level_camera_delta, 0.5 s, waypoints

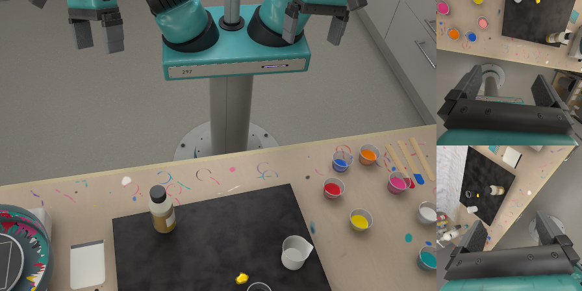R -241 544 665, 4 87 -49, -77 34 54, 93. L 192 556 702, -13 92 -38, -96 -21 -19, 94. Camera 957, 0 80 60, 100 0 0

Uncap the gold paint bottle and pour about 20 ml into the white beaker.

R528506481507514493464 L470531485489500497489
